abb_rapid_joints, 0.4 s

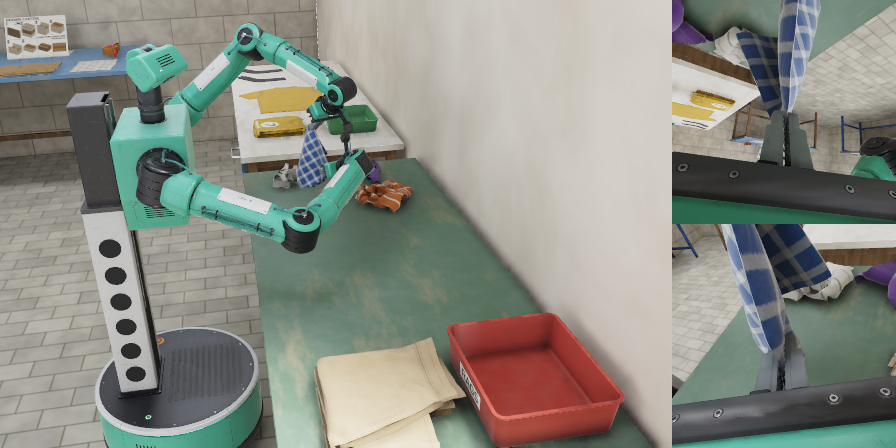R joints 72 23 -70 83 -48 68 -67, 568 74 168, -41 83 -38, 90 44 -3, 4. L joints 133 -1 -133 77 136 -115 -16, 545 102 316, -34 63 -69, -90 -44 4, 3. Torso joints 547. Base. Camera 289 -1908 968, 14 88 -45, 98 -17 -3
T_ROB_R: MoveAbsJ [71.5,23.0,-70.1,83.5,-48.3,67.7,-66.7], vmax, fine, tool0;
T_ROB_R: g_MoveTo 3.8;
T_ROB_L: MoveAbsJ [133.4,-0.7,-133.4,76.9,136.3,-115.2,-16.1], vmax, fine, tool0;
T_ROB_L: g_MoveTo 3.1;
Set_torso [547.1];
Set_base [0.0,0.0,0.0];

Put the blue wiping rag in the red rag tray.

T_ROB_R: MoveAbsJ [76.6,24.7,-73.0,84.9,-52.9,69.9,-63.4], vmax, fine, tool0;
T_ROB_R: g_MoveTo 0.0;
T_ROB_L: MoveAbsJ [135.8,3.7,-130.8,82.6,136.6,-107.1,-12.2], vmax, fine, tool0;
T_ROB_L: g_MoveTo 2.4;
Set_base [0.0,0.1,0.0];
